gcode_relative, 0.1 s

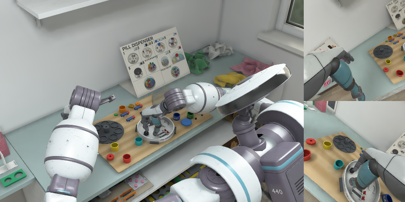R 654 3 54, -1 1 -100, 99 17 0, 14, tips 22 34 153, 23 83 155, 9 54 93. L 613 383 288, 0 0 -100, -100 0 0, 119, tips 22 14 152, 30 -130 154, 6 -130 154. Base. Camera -297 808 1147, 61 -52 -59, -65 -76 0

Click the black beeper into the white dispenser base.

T1 G91 G1 X0.0 Y0.0 Z-2.1 A0.0 B0.0 C0.0 S14.3
